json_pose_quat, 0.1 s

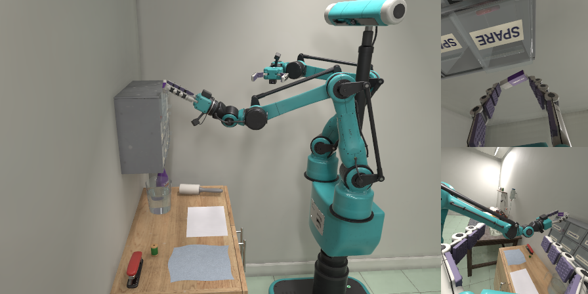R 344 -109 1401, 38 92 -7, 92 -39 -2, 116. L 750 86 1407, 88 0 47, 0 100 0, 64. Camera 653 1391 1620, -7 -94 -33, -100 7 0
{"right": {"position": [0.344, -0.109, 1.401], "rotation": [0.382, -0.612, -0.401, -0.564], "gripper": 0.116}, "left": {"position": [0.750, 0.086, 1.407], "rotation": [0.856, 0.000, 0.516, 0.000], "gripper": 0.064}}

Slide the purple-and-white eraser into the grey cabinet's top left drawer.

{"right": {"position": [0.344, -0.108, 1.401], "rotation": [0.383, -0.611, -0.402, -0.564]}, "left": {"position": [0.756, 0.086, 1.405], "rotation": [0.857, 0.001, 0.515, 0.001], "gripper": 0.057}}
